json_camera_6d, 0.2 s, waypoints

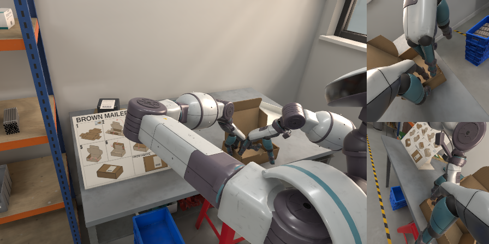R 326 155 1163, 1 88 47, -87 -22 44, 85, tips 22 -14 152, 22 129 153, 8 54 93. L 220 153 1241, -25 88 41, -88 -3 -48, 0, tips 26 -65 145, 35 -102 156, 4 -53 80. Base. Camera 800, 6 -86 -51
{"right": {"position": [0.326, 0.155, 1.163], "rotation": [-0.489, 0.415, -0.767, -0.872, -0.221, 0.436], "gripper": 0.085, "thumb": [0.022, -0.014, 0.152], "index": [0.022, 0.129, 0.153], "middle": [0.008, 0.054, 0.093]}, "left": {"position": [0.220, 0.153, 1.241], "rotation": [0.409, 0.479, -0.777, -0.878, -0.025, -0.478], "gripper": 0.000, "thumb": [0.026, -0.065, 0.145], "index": [0.035, -0.102, 0.156], "middle": [0.004, -0.053, 0.080]}, "base": [0.000, 0.000, 0.000]}

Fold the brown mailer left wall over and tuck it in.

{"right": {"position": [0.325, 0.150, 1.160], "rotation": [-0.483, 0.415, -0.771, -0.875, -0.190, 0.446], "gripper": 0.085, "thumb": [0.022, -0.013, 0.152], "index": [0.024, 0.130, 0.153], "middle": [0.009, 0.054, 0.093]}, "left": {"position": [0.220, 0.153, 1.241], "rotation": [0.404, 0.479, -0.779, -0.883, -0.018, -0.469], "gripper": 0.000, "thumb": [0.029, -0.087, 0.129], "index": [0.034, -0.087, 0.155], "middle": [0.004, -0.053, 0.079]}, "base": [0.000, 0.000, 0.000]}
